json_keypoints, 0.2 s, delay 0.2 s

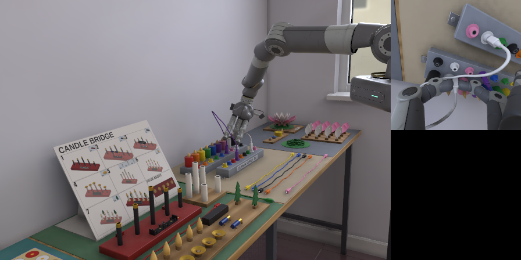R 435 -640 86, 30 -6 -95, 36 93 5, 5, tips 0 -16 157, 30 126 156, 0 13 160, -30 126 156. Base. Camera 798 1182 570, -9 -97 -23, -99 10 -4
{"arm": {"points": [399.0, -633.0, 200.2, 430.1, -651.9, 85.2, 439.2, -628.5, 86.6], "thumb": [0.0, -15.9, 157.0], "index": [30.3, 125.9, 155.8], "middle": [0.0, 12.6, 159.5], "ring": [-30.3, 126.0, 155.6]}, "base": [0.0, 0.0, 0.000]}

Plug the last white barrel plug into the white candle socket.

{"arm": {"points": [398.3, -632.7, 189.6, 430.2, -649.2, 74.6, 437.5, -630.6, 75.7], "thumb": [0.0, 2.8, 145.0], "index": [30.3, 126.5, 155.7], "middle": [0.0, -18.3, 137.4], "ring": [-30.3, 125.9, 155.8]}}
